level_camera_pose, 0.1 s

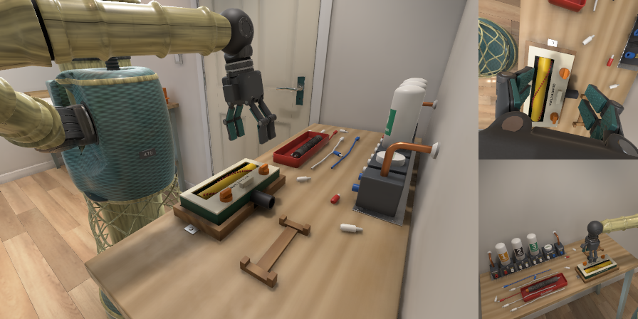R 24 181 546, 15 99 -4, 71 -14 -69, 90. Camera 335, -1 41 91, 100 3 0
R506545387515599496571486431090

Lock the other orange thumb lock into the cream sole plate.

R498536389529595492569473432090
